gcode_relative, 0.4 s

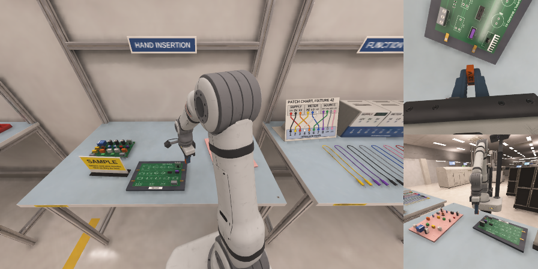R 499 51 102, 1 0 -100, 98 18 1, 12. Base. Head -17 38. Camera 6 124 658, 75 -24 -61, -30 -95 0

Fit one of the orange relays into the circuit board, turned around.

G91 G1 X-26.6 Y65.2 Z-14.8 A0.0 B0.1 C-24.0 S0.0
